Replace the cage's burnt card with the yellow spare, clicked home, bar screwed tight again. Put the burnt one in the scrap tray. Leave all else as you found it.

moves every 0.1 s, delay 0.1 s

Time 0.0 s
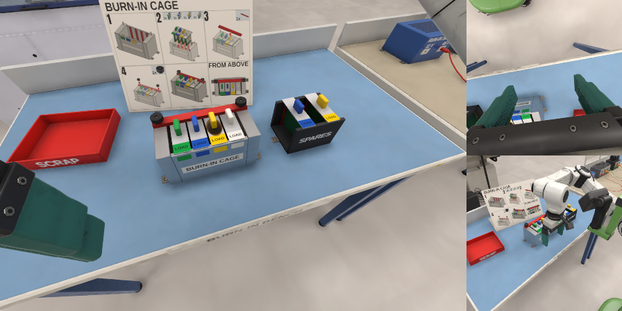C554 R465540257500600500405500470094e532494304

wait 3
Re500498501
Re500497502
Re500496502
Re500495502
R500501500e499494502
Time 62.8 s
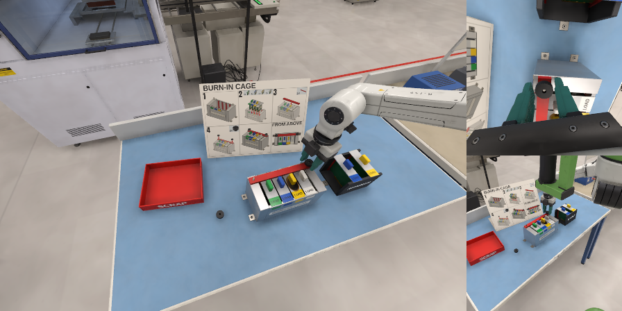C553 R566631334500600500544500410035e622542282

R500499500500560500500
R500500499499558500500
R500500500499538500500
R500500500500515500500
hold
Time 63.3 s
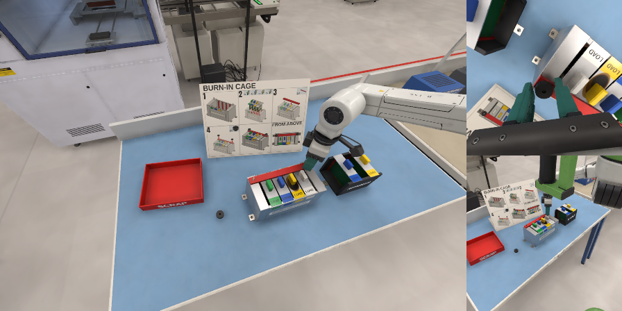C553 R566631334500600500448500414035e623544282

hold
R500500500500500500486
hold
hold
hold
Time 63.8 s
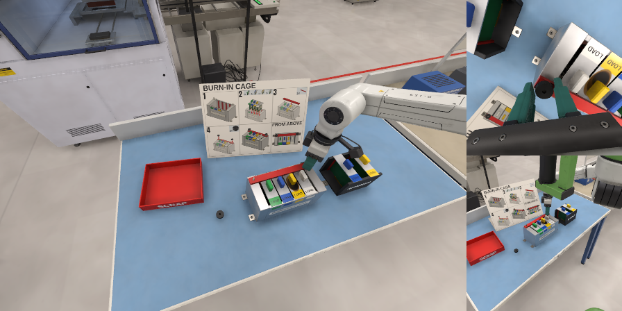C553 R566631334500600500447500415026e623544281

hold
R499499500500499500492
R499499500500497500500
R499499500500478500500
R500499500500455500500
R500499500500442500500
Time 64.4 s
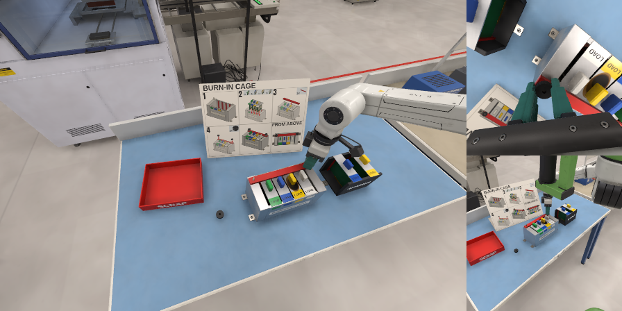C553 R566631334500600500468500405025e622543282

R500499500500440500500
R499499500500439500500
R499499500500439500500
R499499500500440500500
R500499500500440500500e500499500
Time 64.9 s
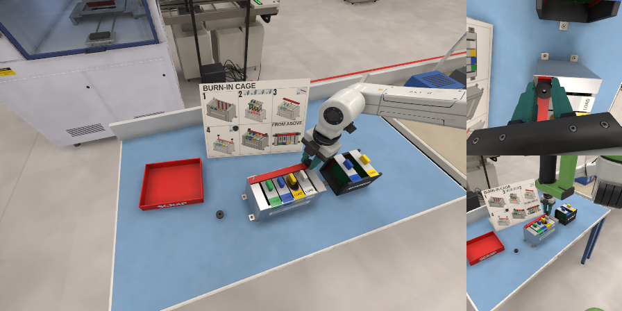C553 R566631334500600500570500429025e622540283

R500499499500439500500
R500499499500439500500
R500499499500440500500
R500499499500440500500
R500499499500439500500
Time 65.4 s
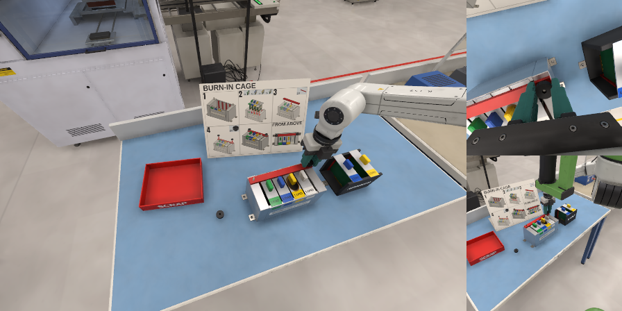C553 R566631334500600500595500532025e622538284

R500499499500439500500
R500499499500439500500
R500499500500440500500
R500499500500440500500
R500499500500439500500
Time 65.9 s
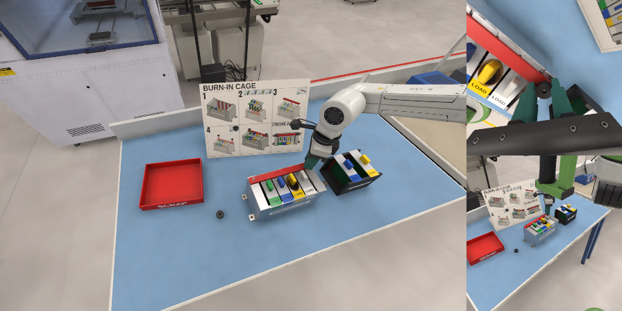C553 R566631334500600500513500599025e621536284

R500499500500439500500
R500499500500440500500
R500499500500440500500
R500499500500439500500e500501500
R500499500500439500500
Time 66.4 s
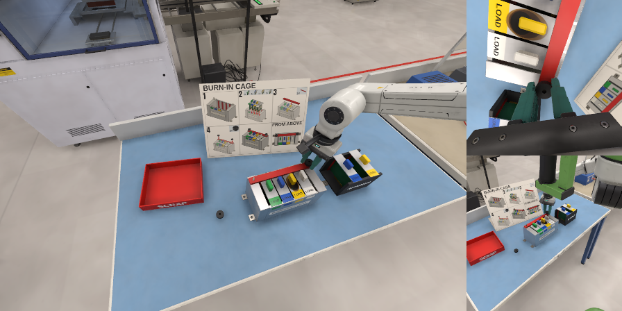C553 R566631334500600500417500555025e621535285

R500499500500442500500
R500499500500462500500
R500499500500485500500
hold
hold
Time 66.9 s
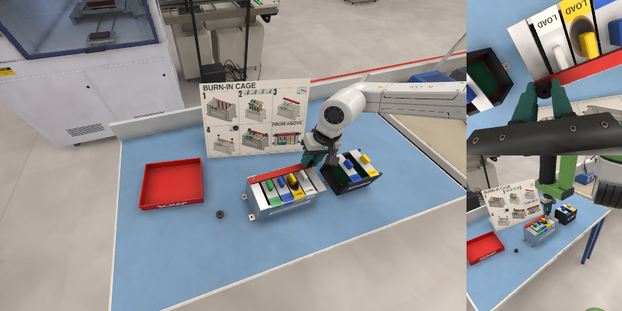C553 R566630334500600500400500490025e621535285

R500499500500500500510
hold
hold
hold
hold
hold
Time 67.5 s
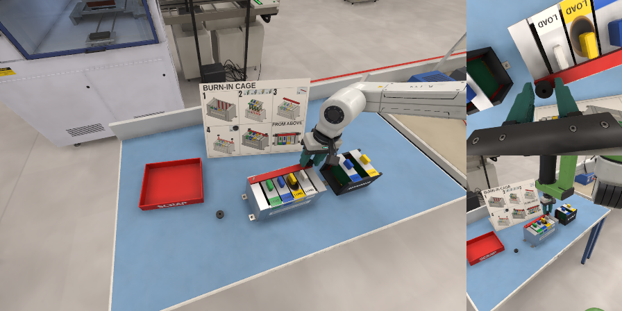C553 R566630334500600500400500490035e621535285

R500500500500503500500
R500500500500523500500
R500500500500546500500
R500500500500557500500
R500500500500560500500
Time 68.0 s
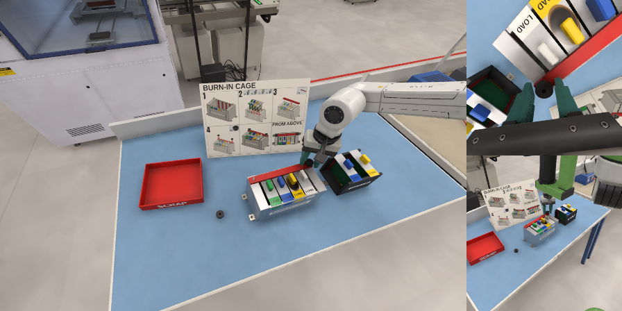C553 R566630334500600500410500544035e621535285

R500499499500561500500e501503498
R500499499500561500500
R500500499500560500500
R500500500500560499500
R500500500500560499500
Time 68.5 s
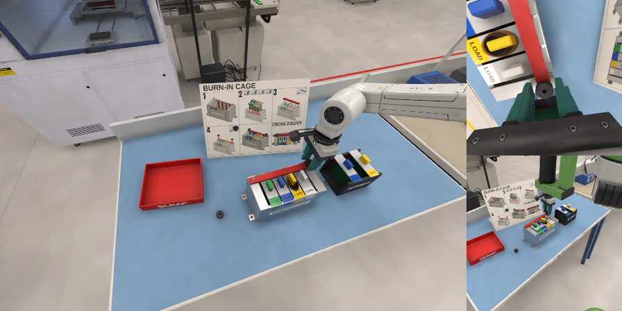C553 R566631334500600500500500600035e621536285

R500500500500560500500
R500500500501561500500e502506497
R500499500500561500500
R499499500500560500500
R500500500500560500500
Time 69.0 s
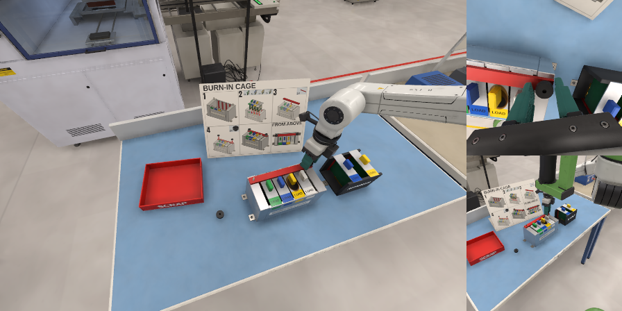C553 R566631334500600500590500544035e622538284

R500500499500560500500
R500500499500561500500
R500499500500561500500
R500499500500560500500
R500499500500560500500
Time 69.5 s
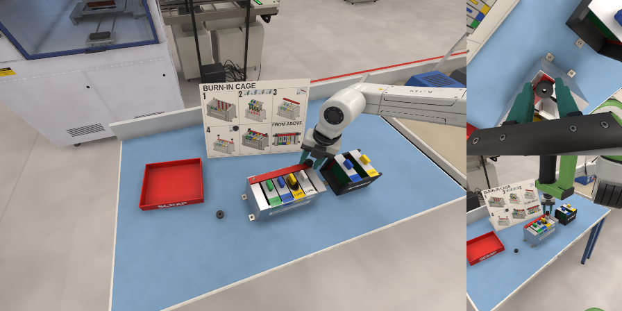C553 R566631334500600500585500447035e622540283

R500500500500561500500e501506498
R500500500500561499500
R500500499500560499500
R500499500500560500500
R500500500500558500500
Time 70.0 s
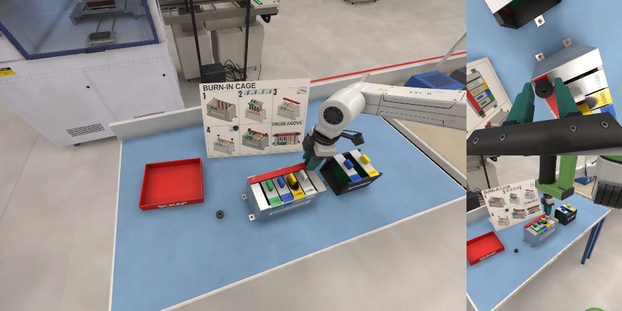C553 R566630334500600500479500402035e622542282

R500500500500538500500e501507497
R500500500500515500500
hold
hold
R499499499500499500485
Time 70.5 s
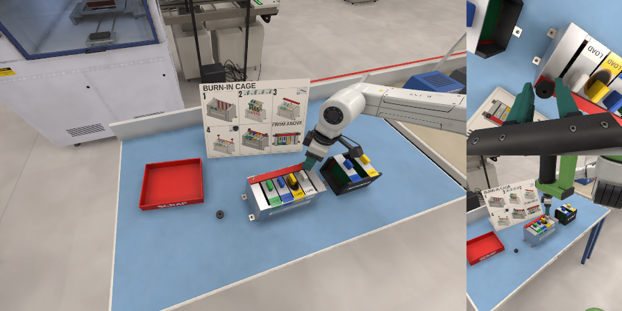C553 R566631334500600500447500415035e623544282

hold
R500500500
hold
hold
hold
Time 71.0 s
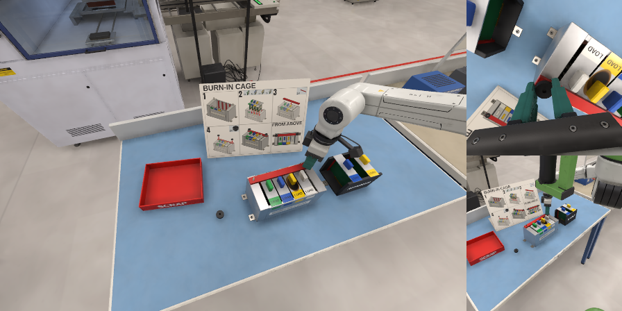C553 R566631334500600500448500415025e623544282

R500499500500498500500
R500499500500478500500
R500499500500455500494
R500499500500442500500
R500499500500440500500
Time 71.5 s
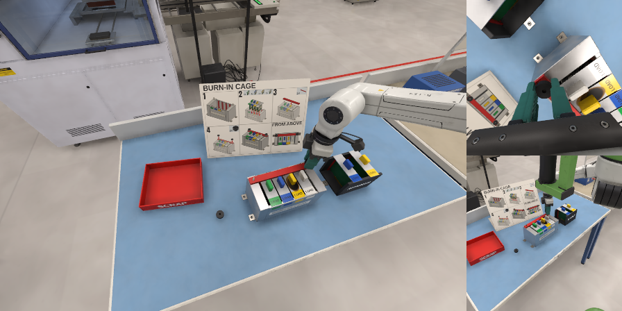C553 R566631334500600500500500400024e622542282

R500499500500440500500
R500499500500439500500
R500499500500439500500
R500499500500440500500
R500499500500440500500
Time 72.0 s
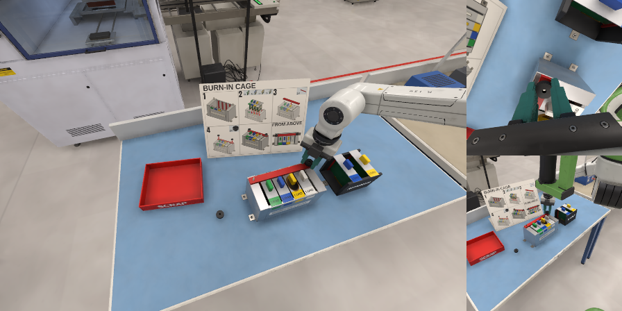C553 R566631334500600500584500446024e622540283

R500499500500439500500
R500499500500439500500
R500499500500439500500
R500499500500440500500e499500501
R500499500500440500500
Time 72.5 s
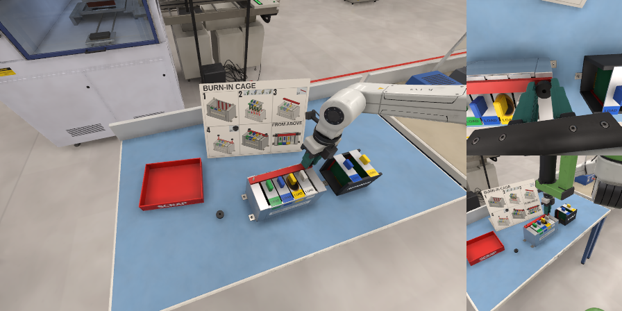C553 R566631334500600500579500561024e622538284

R500499500500439500500
R500499500500439500500
R499499500500440500500
R499499500500440500500
R500499500500439500500
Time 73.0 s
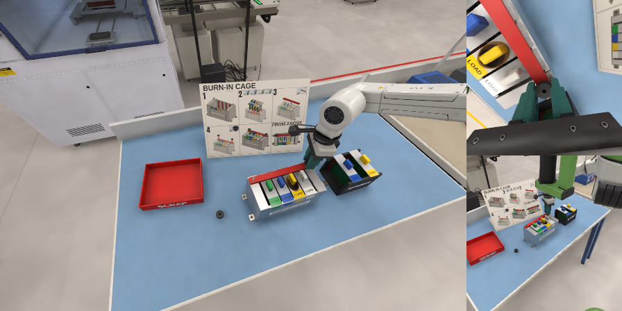C553 R566631334500600500480500598024e621536285

R500499500500439500500
R500499500500439500500
R500499500500440500500
R499499500500440500500
R499499500500442500500
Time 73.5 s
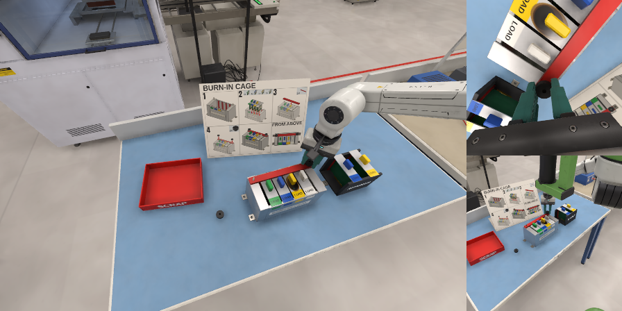C553 R566630334500600500406500535024e621535285

R500499500500461500500
hold
hold
R500499500500500500500
hold
R500499500500500500511
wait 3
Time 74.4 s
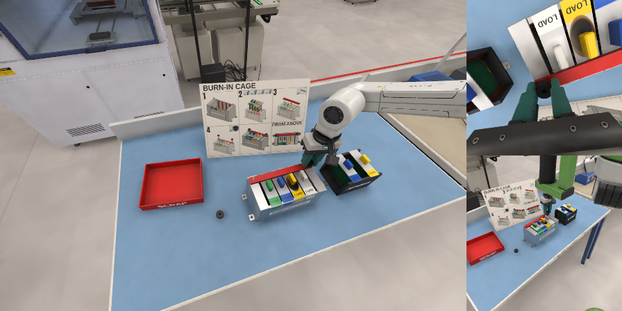C553 R566630334500600500400500490024e620534285

hold
R500500499
R500500499500503500500
R500500499500522500500
R500500500500545500500e501505498
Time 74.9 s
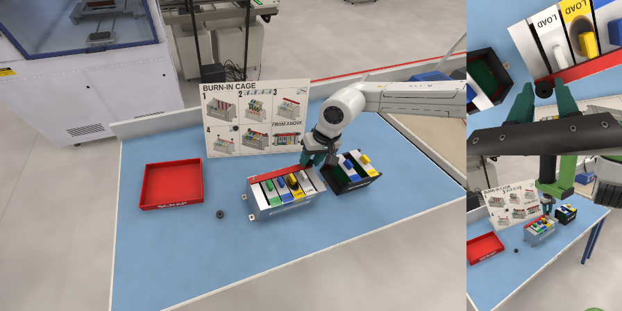C553 R566630334500600500400500496035e620534285

R500500500500557500500
R500500500500560500500
R500500499500561500500
R500500499500561500500
R500499500500560500500
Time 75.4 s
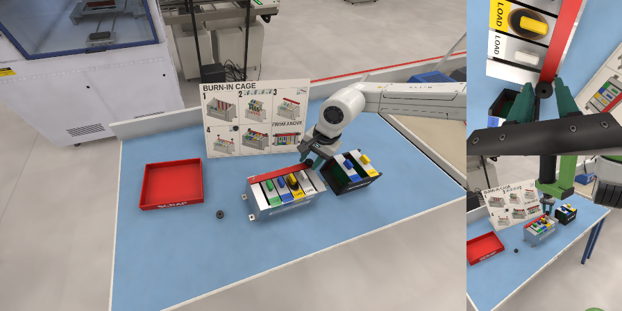C553 R566631334500600500438500578035e621536285

R500499500501560500500
R500500500501560500500
R500500500500560500500e501505498
R500500500500561500500
R500499500500561500500
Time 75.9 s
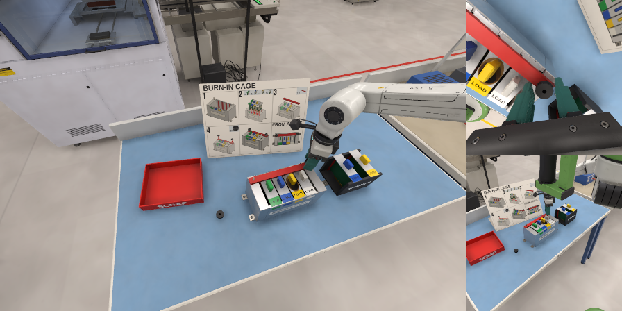C553 R566631334500600500543500590035e621537284

R500499500500560500500
R500500500500560500500
R500500499500560500500
R500500499500560500500
R500500500500561500500e501506498
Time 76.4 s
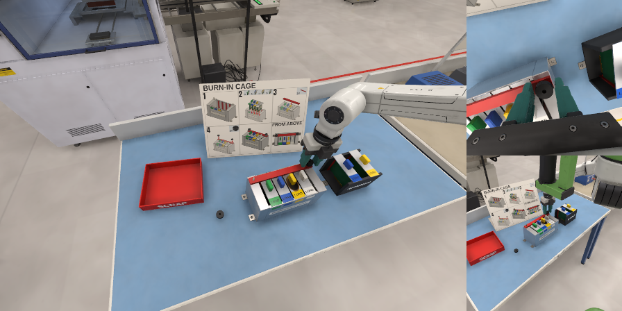C553 R566630334500600500600500501035e622538284

R500499500500561500500
R500499500500560500500
R500499500500560500500
R500500500500560500500
R500500499500558500500
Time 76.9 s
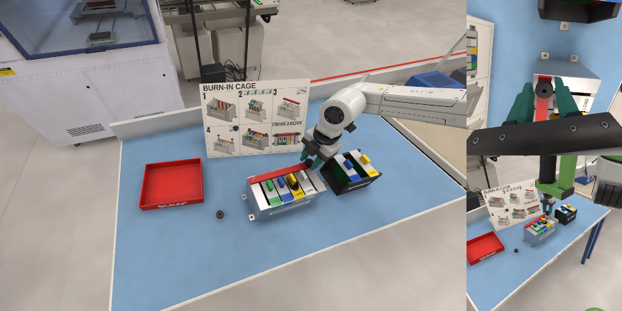C553 R566630334500600500535500406035e622541283

R500500499500538500500
R500500500500515500500
hold
hold
R500499500500500500484
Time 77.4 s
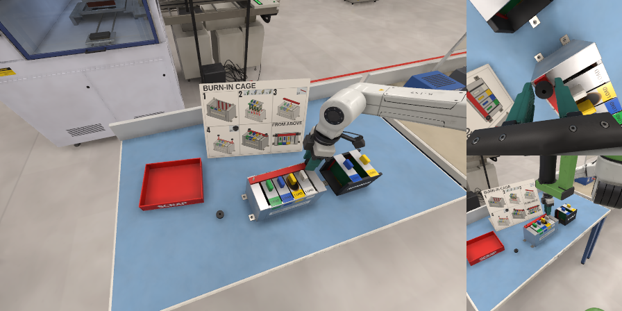C553 R566630334500600500490500401035e622542282

hold
hold
hold
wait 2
R500500500500497500500
R500500500500477500500
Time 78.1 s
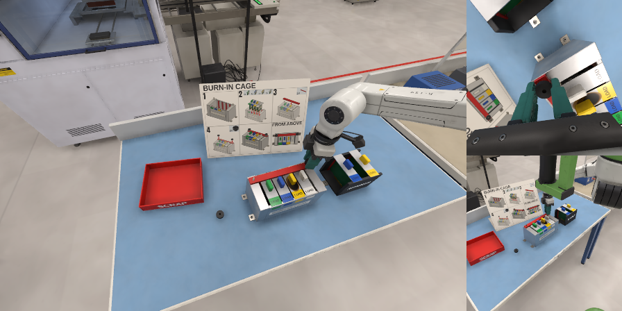C553 R566630334500600500490500400026e622542282

R500500500500455500490
R500500500500443500500
R500500500500440500500e499498501
R500500500500440500500
R500500500500440500500
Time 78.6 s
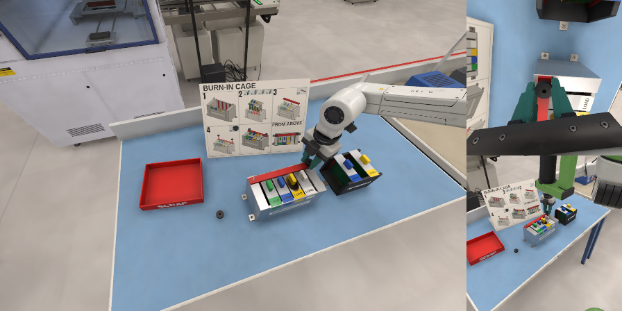C553 R566630334500600500571500429025e622540283

R500500500500439500500
R500500500500439500500
R500500500500440500500
R500500500500440500500
R500500500500440500500
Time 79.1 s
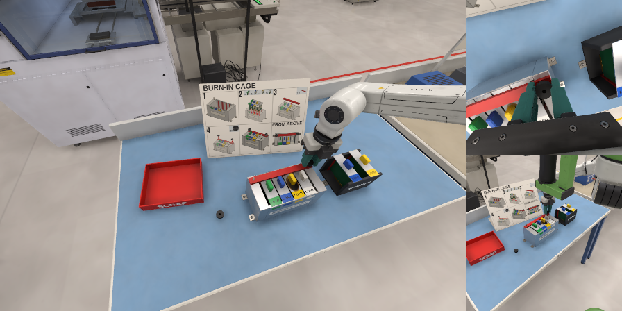C553 R566630334500600500595500532025e621537284

R500500500500440500500
R500500500500439500500
R500500500500439500500
R500500500500440500500
R500500500500440500500
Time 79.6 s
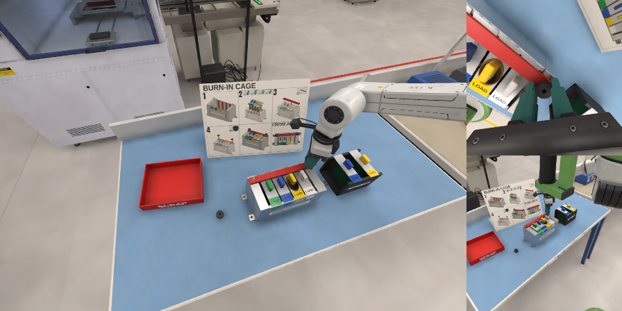C553 R566630334500600500513500599025e621536285

R500499500500440500500e501501499
R500498500500440500500
R500497500500439500500
R500497500500442500500
R500499500500462500500
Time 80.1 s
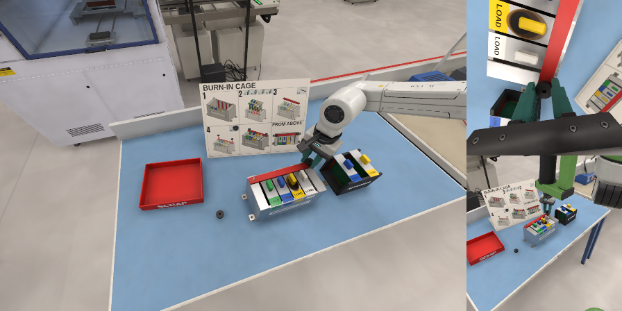C553 R566629334500600500423500564025e621535285

R500499499500485500500
hold
hold
R500491500
R501481498500499500500
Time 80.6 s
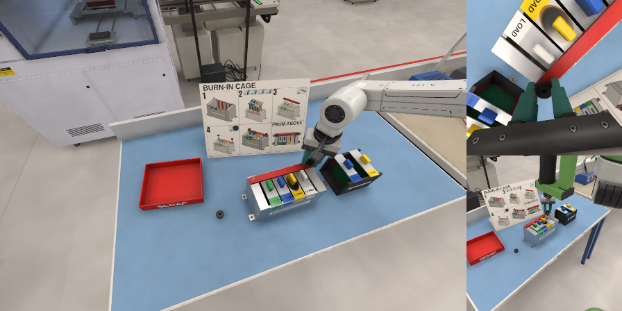C553 R566629334500600500406500535025e621534285

R504477488500495500500
R507480476500491500500
R512488460500487500500
R516496448499483500500
R518500442499481500500
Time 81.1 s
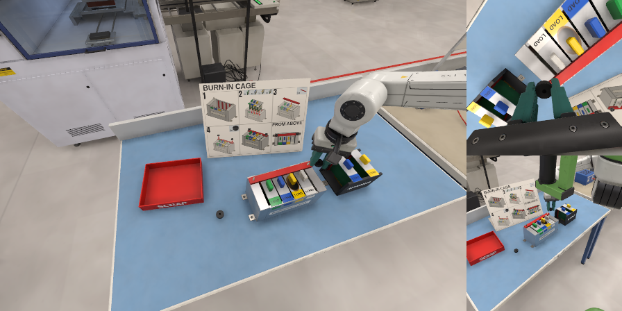C553 R570620321500600501402500520025e630525274

R518504443499481500500
R514514451499483500500
R511526462499484500500e512513481
R507541477500484500500
R503552489500484500500
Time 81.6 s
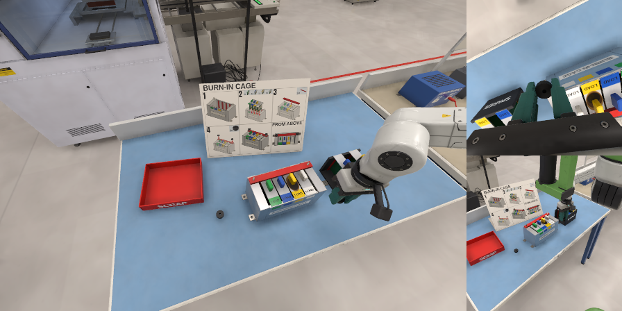C553 R578628297500600500401500487025e639528262

R501558497500486500500
R500556499500490500500e491540508
R500546500e492535504
R500534500e494526502
R500523500
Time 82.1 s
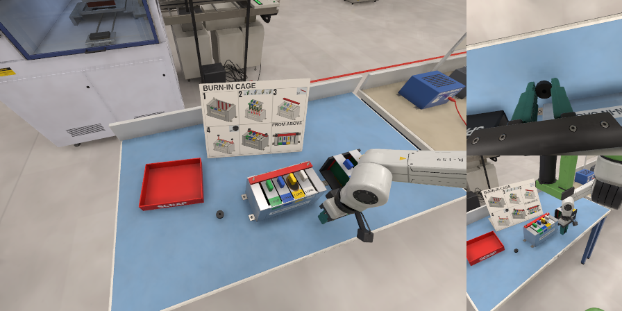C553 R578656295500600500405500470025e635546266

R500516500
R500508500
hold
hold
R500500500500500500510
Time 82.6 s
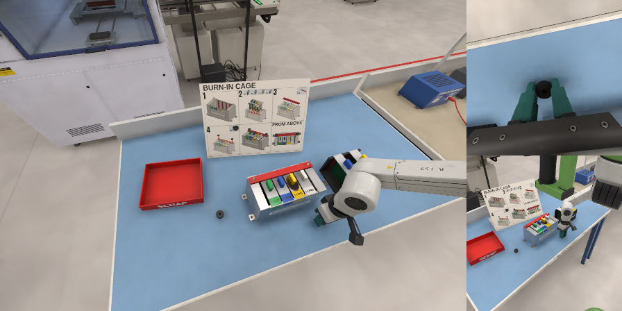C553 R578662295500600500405500470025e634549266

R500500500500500500509
hold
hold
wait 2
R500497500
R500484500
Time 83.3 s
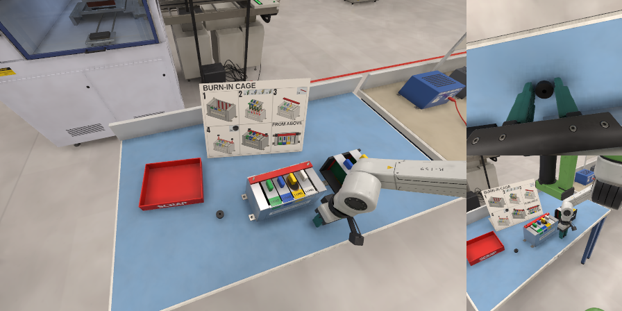C553 R578662295500600500405500470034e634549266

R500469500
R500454500500503500500e509468494
R500444500500507500500e511464490
R500440500500518500500
R497440501499528500500
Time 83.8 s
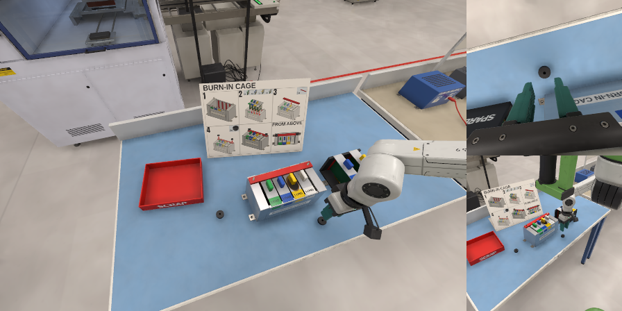C553 R578637295500600501402500482034e639532262

R488446505499531500500
R477456510500530500500
R463473517500531500500
R451487522500533500500
R444496526500534501500
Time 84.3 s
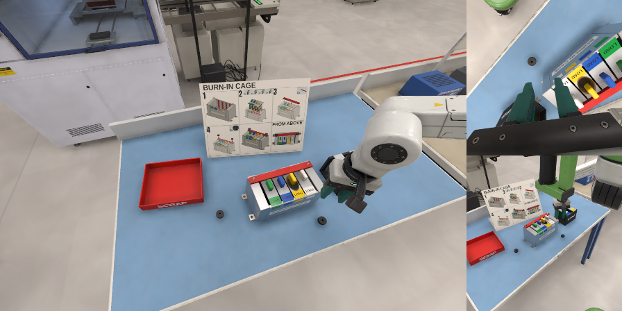C553 R566618301500600500406500533034e636524267

R443499526500534501500e461520545
R444500525500533500500e457521543
R444500525500533500500
R446500525501533500500
R450502523501530500500
